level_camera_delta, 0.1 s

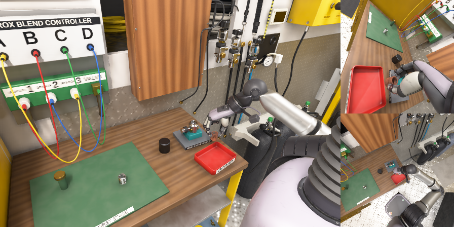R 169 441 562, 0 100 0, -98 0 17, 17, tips 12 23 104, 20 52 105, 5 53 105, -8 36 47. Base. Camera 553, 1 54 84, 100 -3 0

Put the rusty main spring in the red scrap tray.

R512529480500485499485t501508498i499495499m500496499r500500500
